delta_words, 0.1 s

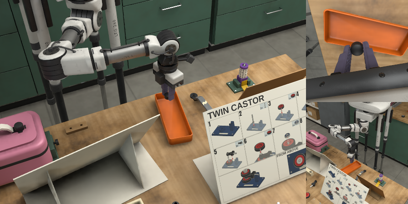R 24 953 1044, 0 100 1, 61 0 -79, 25. Base. Camera 1055, -2 69 73, 100 3 0

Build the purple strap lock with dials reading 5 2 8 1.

R right 50 up 9 away 26 ccw 25 close 25 B500500500
